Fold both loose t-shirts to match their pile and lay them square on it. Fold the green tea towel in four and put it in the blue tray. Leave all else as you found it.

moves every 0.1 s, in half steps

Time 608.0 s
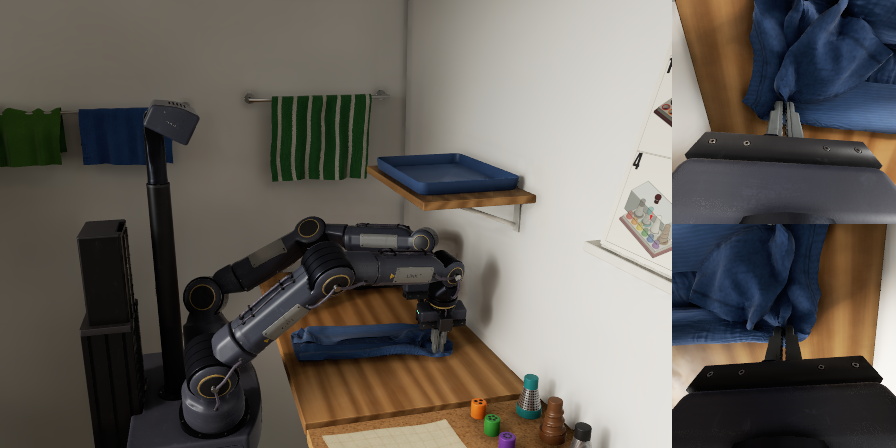C516 R556678599498598518599499512004e489606551 L553678632502598483401500488004e478624667

R498506500500500502497 L498506500500500500497
R498506500500500502497
hold
hold
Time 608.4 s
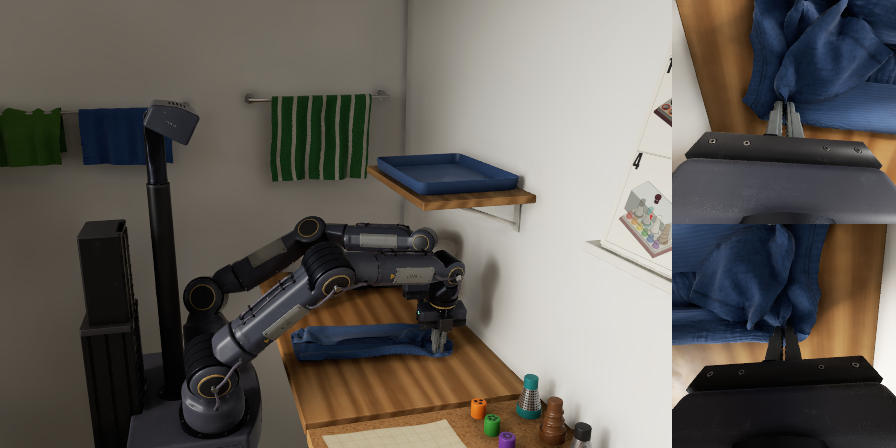C516 R556678599498598518599500512003e489606551 L553678632502598483401500488005e478624667

hold
R496504500
hold
R498506500
L498504500
hold
L498506500
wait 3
R496494500498502498500 L496496500500500498500
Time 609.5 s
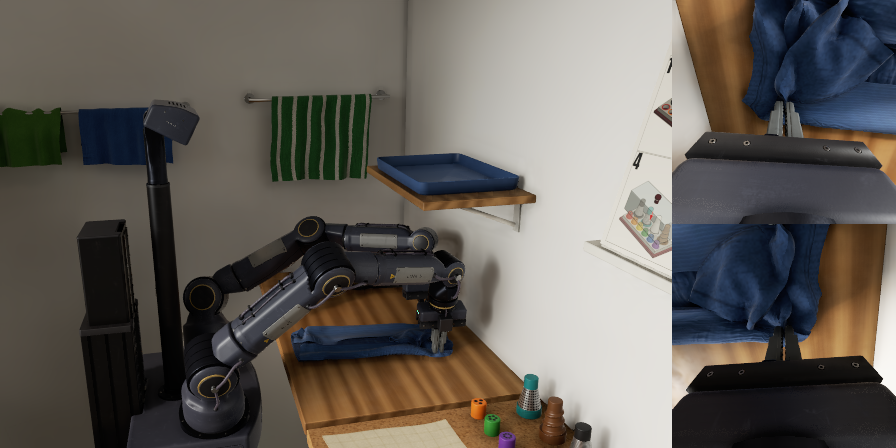C516 R556678599498598518599500512003e489606551 L553678632502598483401500488003e478624667

R496484500498502496500 L494484501500500496500
R494468499501502492500 L492470501501500492500
R490456497501502490500 L488458501501498490500
R484452496501502488500 L482454500501498488500
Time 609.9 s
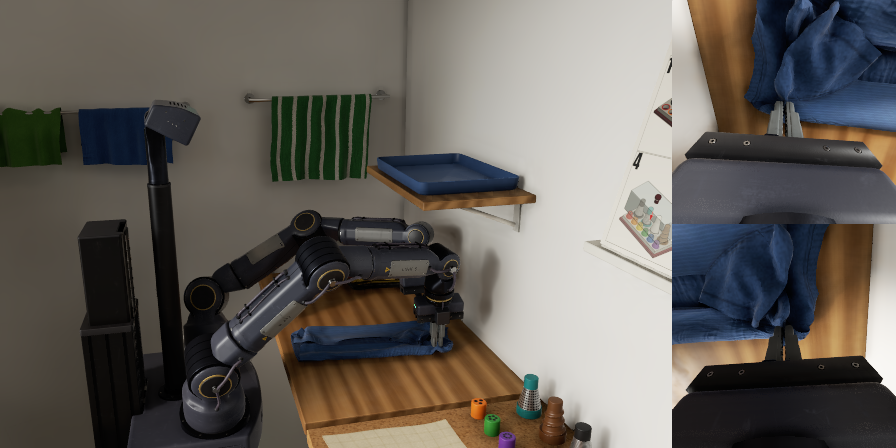C516 R555672599503598518599495511003e485602550 L552672632507598484401505487003e474619670

R482454498501502488500 L480454500501498488500
R476456498501502488500 L474456497501498488500
R470458497501502488500 L470458497501498488500
R466462497501502488500 L466462497501498488500
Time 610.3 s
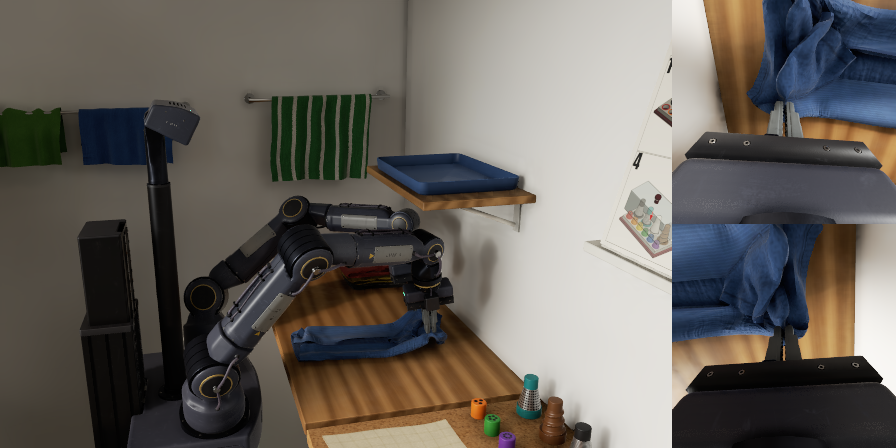C516 R550663598512598518599486509003e476595546 L547663632517597485402515486003e466609674

R464464496501502490500 L464466496501498490500
R462468496501500490500 L460468496501498490500
R462470496501502490500 L460470496501498490500
R460474496501502490500 L460472496501498490500
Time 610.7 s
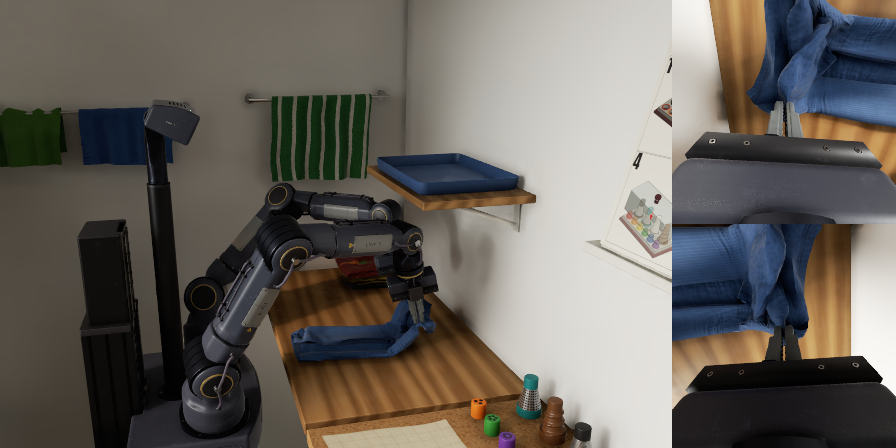C516 R542656597520596519597478508003e466589542 L539656631524596486404522485003e457601678

R462478496501502490500 L460476496501498492500
R468482497501500492500 L466482499501500492500
R476488498500500496500 L474490499501500494500
R486494499 L486494499
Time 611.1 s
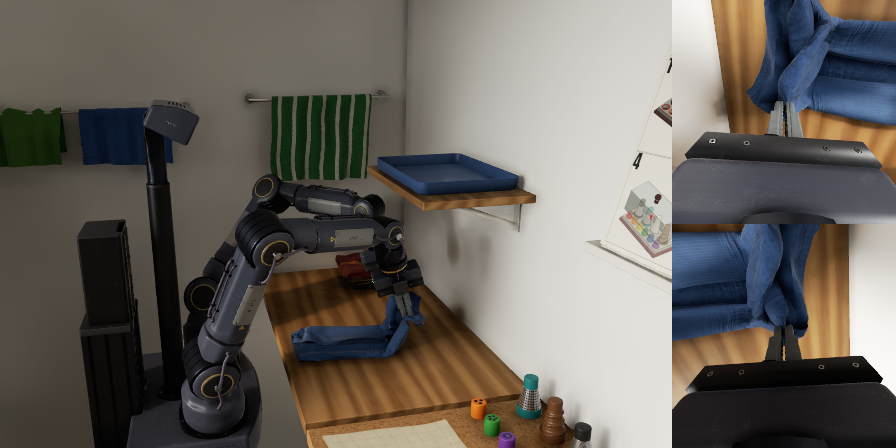C516 R536652596526595520596473507003e458585538 L532652630530594487405528484003e449596680

hold
hold
R498498498500500498500
hold
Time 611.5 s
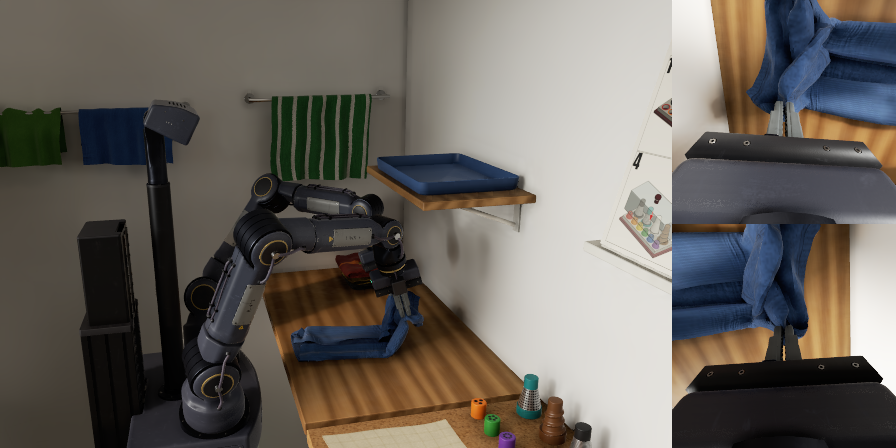C516 R535652596526595520596472507003e458585538 L532652630530595487405528484003e448595680

R498498500
hold
hold
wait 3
R488494499500502498500 L488494499500500496500
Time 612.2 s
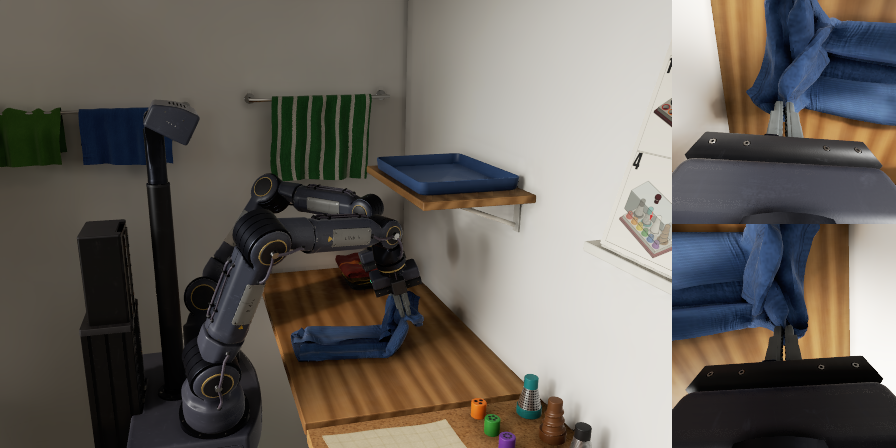C516 R535652596526594520596472507003e458585538 L532652630530594487405528484003e448595680

R476490498500502496500 L476490498501500494500
R464486496501502492500 L462484496501498492500
R456484496501502490500 L454484495501498492500
R450484495501502490500 L450484495501498490500
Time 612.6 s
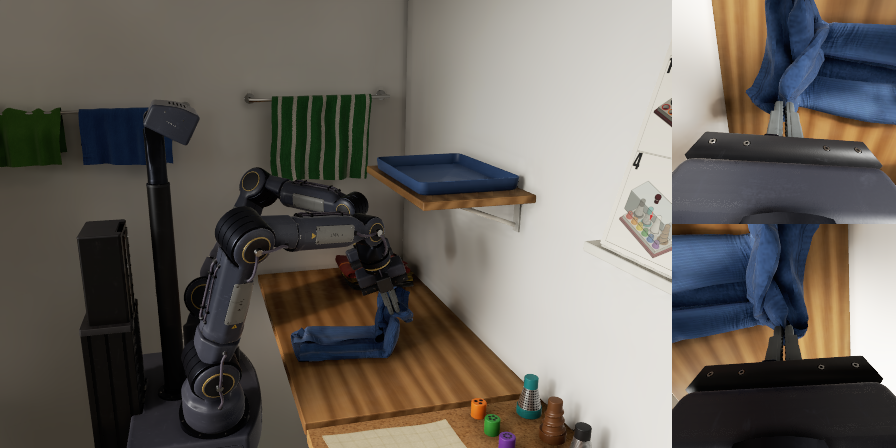C516 R527649595532593520594466505003e450583535 L523649629536593488407534483003e440591681

R448488495501500490500 L448488495501498490500
R446494495501500490500 L446492495501498490500
R446498493501502488500 L444498494501498488500
R446500493501502488500 L444500494501498488500
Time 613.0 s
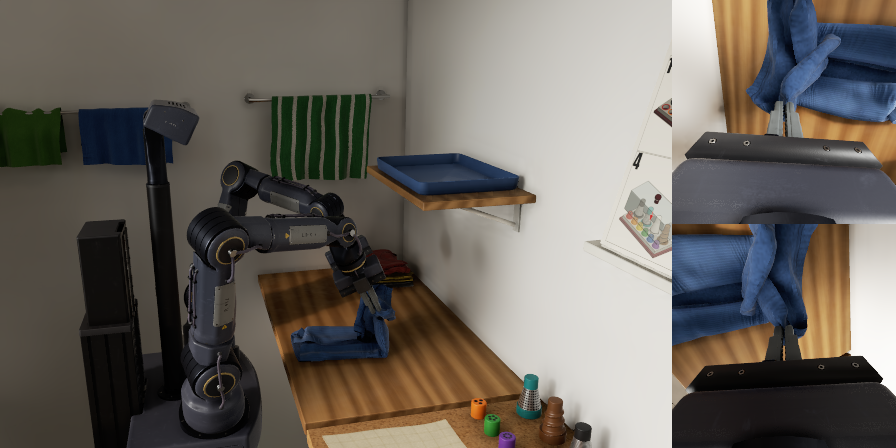C516 R516648594540589520591458504003e438582529 L512648628544589489411542482003e427586682

R444502494501502490500 L442502494501498490500
R444504494501502490500 L442504494501498490500
R446506495501502488500 L444504494501498488500
R448510495501502488500 L446508495501498488500
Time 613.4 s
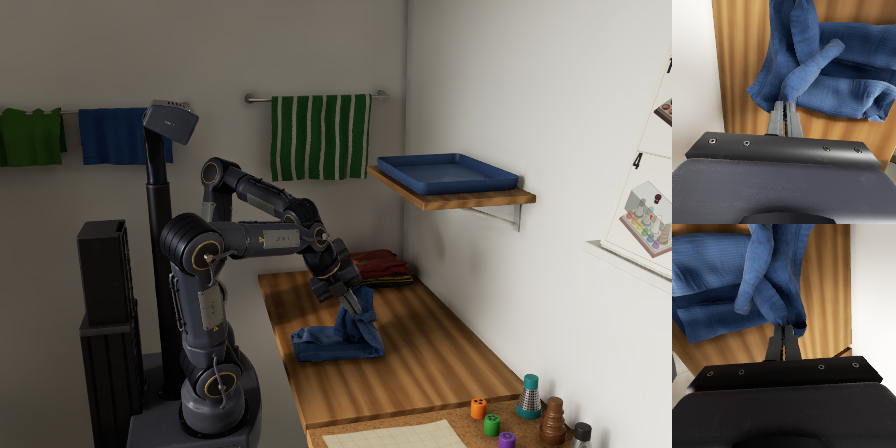C516 R505650593548585521587451502003e428583523 L500649626551585491415549481003e414583682

R448514495501502488500 L446514495501498488500
R450520495501502488500 L450520495501498488500
R452526493501502488500 L452524495501498488500
R456530494501502488500 L454528495501498488500
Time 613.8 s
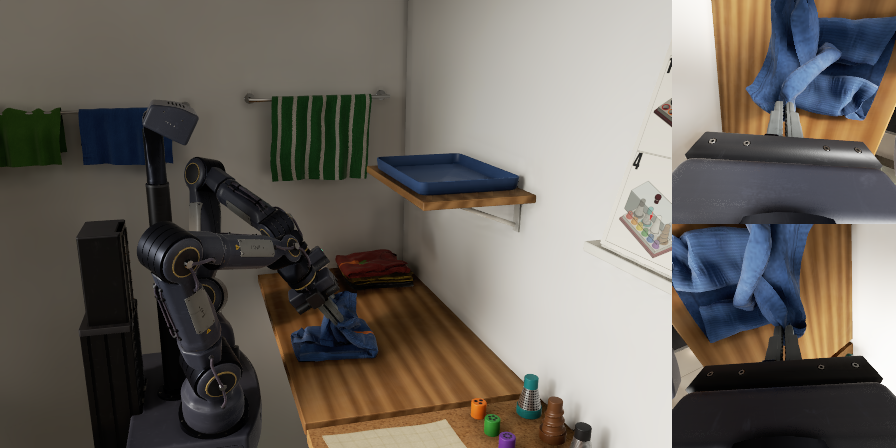C516 R494655591556580521582443500003e419585519 L490654625559580492420557480003e403582681

R458532496501502488500 L458534494501498486500
R464538496501502486500 L462538496501498486500
R470544497501502486500 L468542497501498486500
R476546498503502492500 L476544498
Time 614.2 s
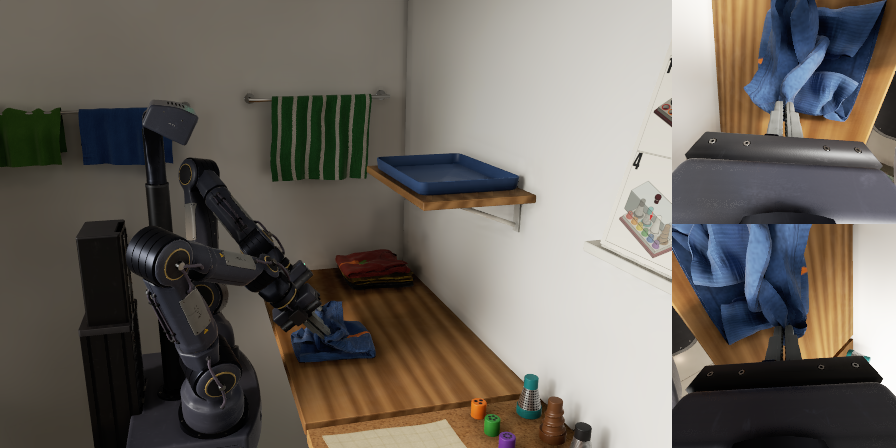C516 R487663590564574521576435498003e415586517 L482663624567574494426565480003e399582680

R482546498500502496500 L482546496500500496500
R490538499 L490540499
R496530500500500498500 L496530502500498498500
R498516500 L498516502
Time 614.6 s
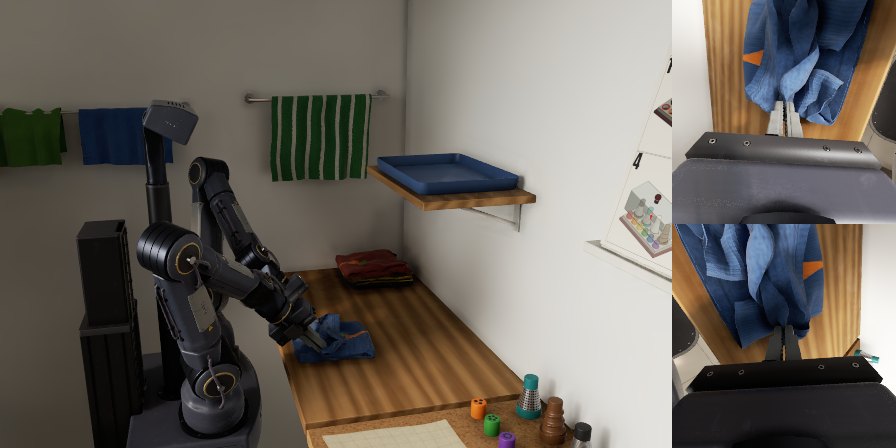C516 R485671590565573521575434498003e418585519 L480670624568573495427566480003e405582680

hold
hold
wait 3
R500500500 L500500500
hold
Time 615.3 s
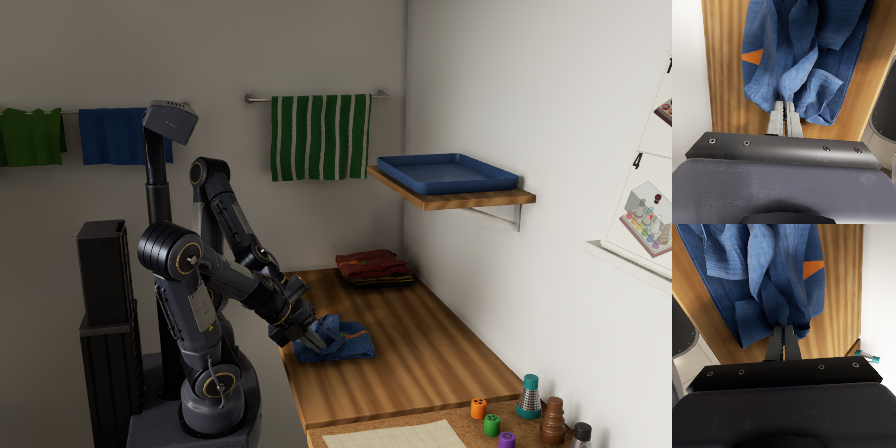C516 R485671590565573521575434498003e419585520 L480671624568573495427566479003e406582680

R500500500 L502500500
hold
hold
hold
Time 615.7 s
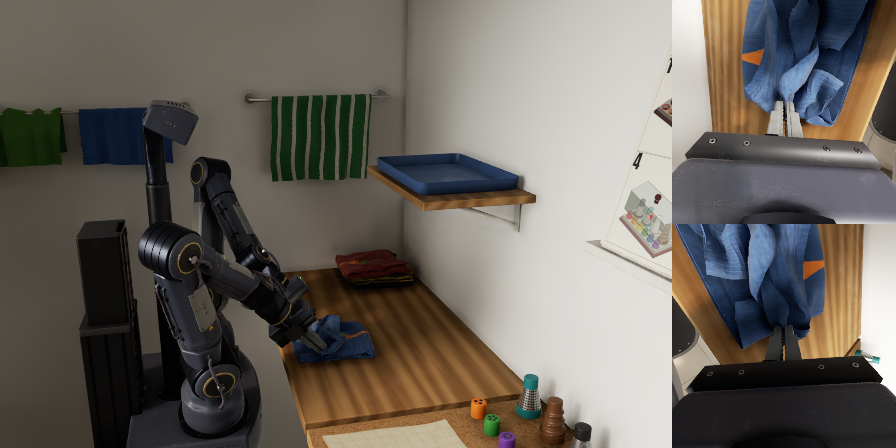C516 R485671590565573521575434498003e419584520 L481671624568573495427566479003e407582680

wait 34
R498500500500500500510 L498500500500500500510
R498500500500500500511 L496500500500500500511
R498500500 L496500500
R496500498500500502519 L496502500500500502519
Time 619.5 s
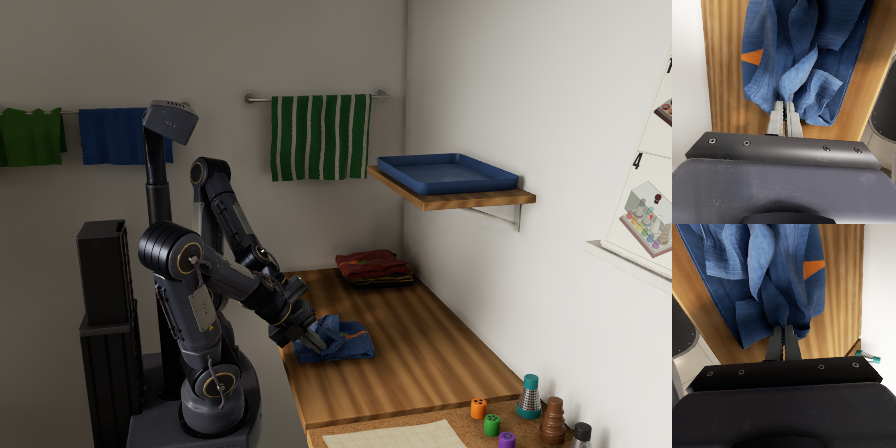C516 R485671590565574521575434498003e419585520 L480671624568573495427566479003e406582680

hold
R498500500 L498500500
L498500500
hold
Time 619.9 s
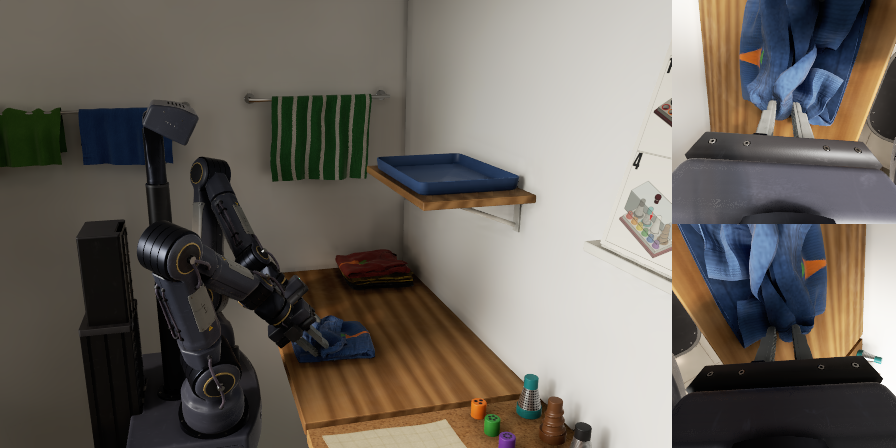C516 R485671590564574521576435498022e419585519 L480671624567574495427565479022e407582680

hold
R491494493502500504500 L490494503500502504500
R483486488503498508504 L480488504497502508504
R481478486503498512500 L475478508495502512500
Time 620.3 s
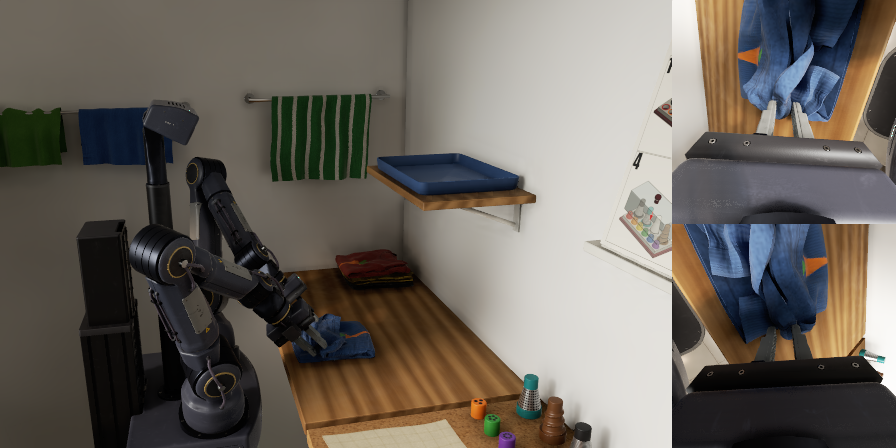C516 R483670589561576522578438497022e414586517 L478670624565576494425563480022e402582680

R486472482502496516506 L479472512492504515506
R490468481502496522500 L484468515492504521500
R494468481502494524500 L488466515494504523505
R498468482502494524500 L490466515494506523500
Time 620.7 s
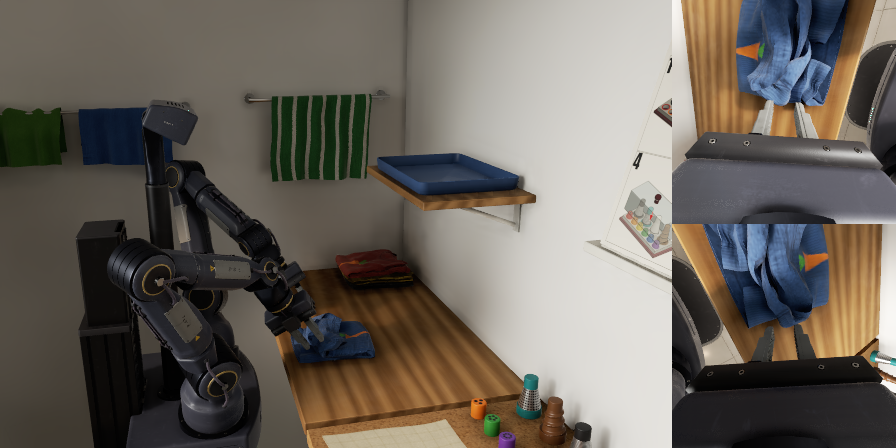C516 R481665585551583524586448498028e407591511 L474664627555583488417552478030e388583680

R500468484500494522500 L493468513494506521500
R501474488500496518500 L495474512496506518500
R501482492501496514500 L497482510497504514500
R500490496
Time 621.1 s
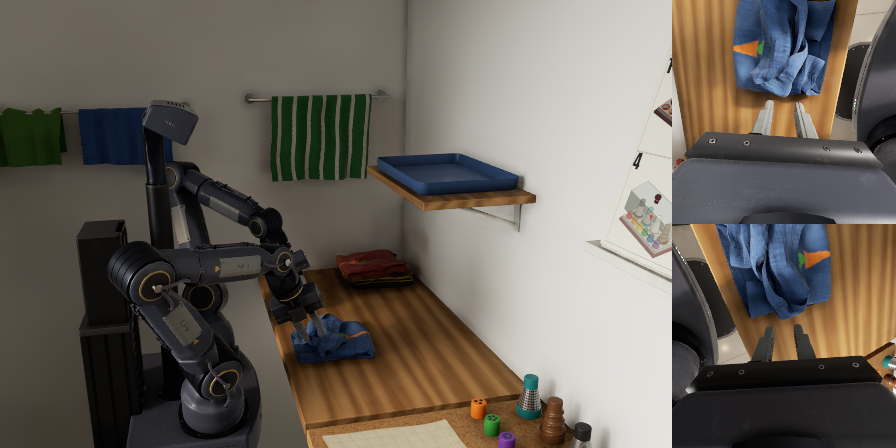C516 R481658582535590527593463502028e408592509 L473658630541590482409537480030e385584680

L498498502500500502500
hold
hold
hold
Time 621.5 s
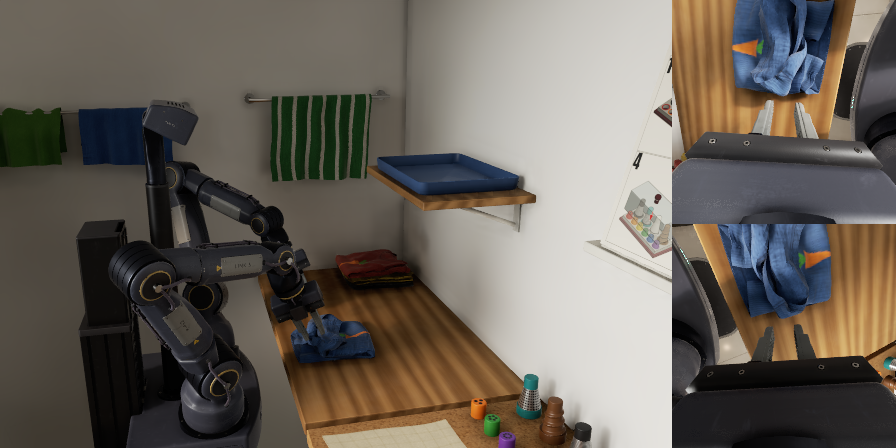C516 R481658582534590527593464502028e408592510 L473658630540590482409537480030e385584680

hold
hold
hold
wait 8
R501496494500500500503 L504496498502506500503
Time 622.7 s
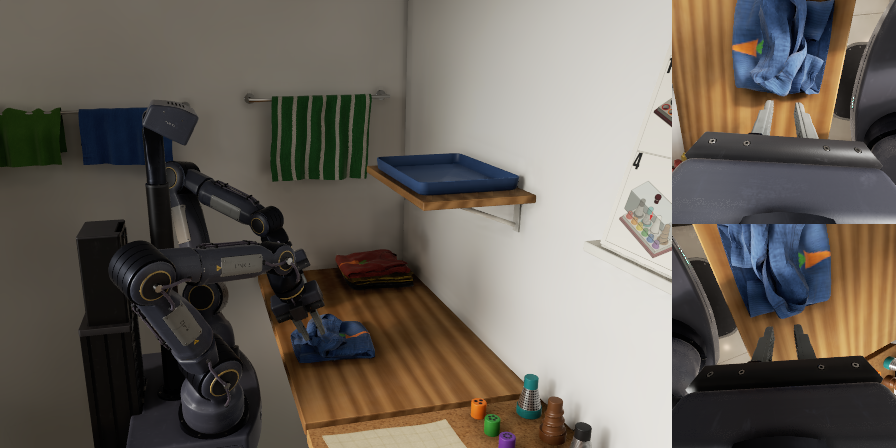C516 R481658582535590527593463502028e408592510 L473658630540590482409537480030e385584680

R503494490500500502504 L511494495506512503509
R508490485 L519490494508520503500
R510490481500500502506 L523490492510526503516
R508488481500500502500 L525490490512528503500
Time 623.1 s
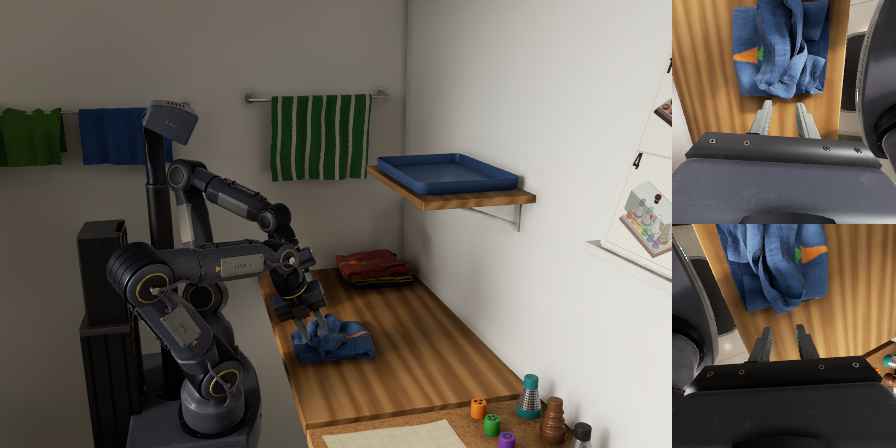C516 R483656579534590527594465502034e407592509 L476656629536592482407535495041e392583680

R510486479500500504500 L525490488514528503511
R510488479498498504500 L525490488514530505500
R510488481498498502503 L525494488514530505507
R510490481500500502500 L525496488514528503500
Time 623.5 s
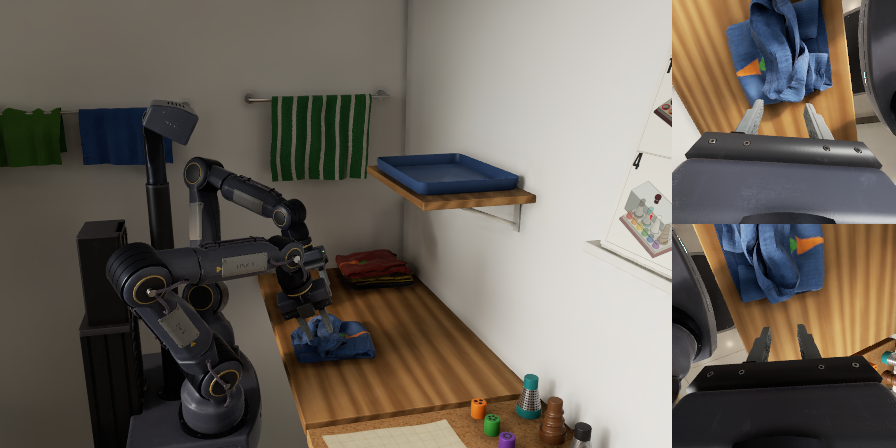C516 R485653574531591526594467503037e407592509 L482654626528595484407531519059e404582680

R510490479500500504500 L525494488514528503506
R510490481 L525496488514530503500
R510490483500500502503 L523498488512530503507
R510492483500500502500 L523498486512530503500e554508499
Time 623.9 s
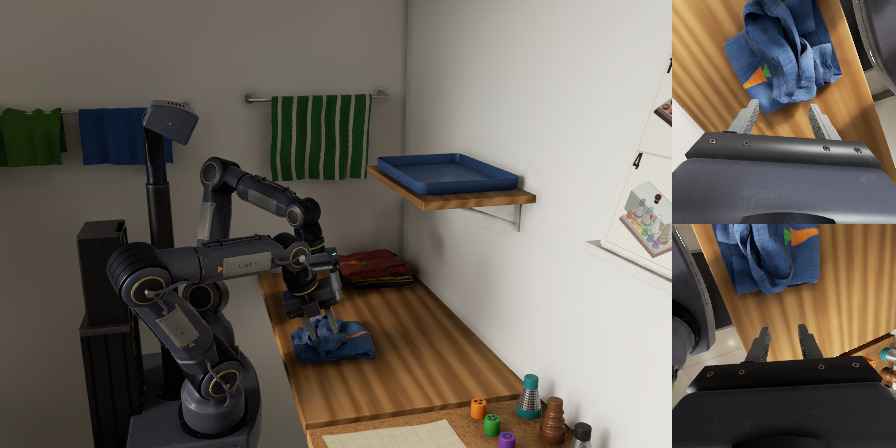C516 R488651570529592527595469503040e407592509 L488654624523597488413525542072e415582679

R508494481500498502500 L523498486512530505506
R510494483498496502500 L525500486510530505500
R510494485498496502503 L526502484508530505506
R507494487498496502500 L526504482505530507500
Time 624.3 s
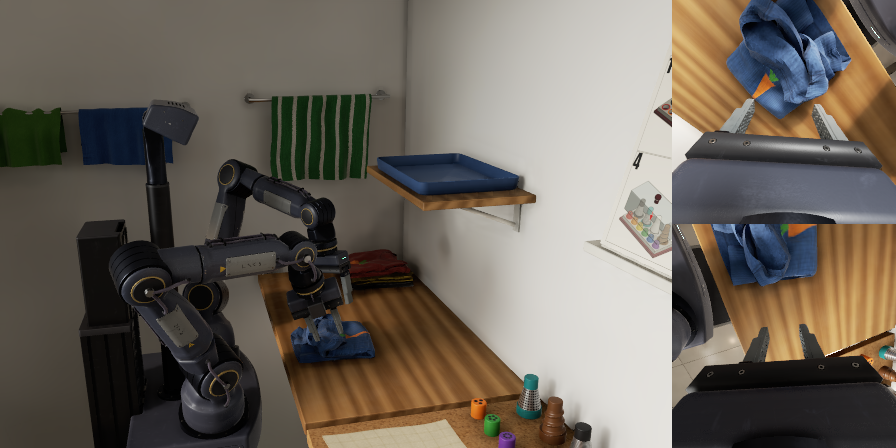C516 R490650566527593526595471506043e408592510 L494654621516598491424518563084e427585678

R510494485498496502500 L528504479505532507506
R510494485498494502500 L528506479508532505500
R507494487498494502503 L528508479508530505507
R507494487498496502500 L526510480508530505500
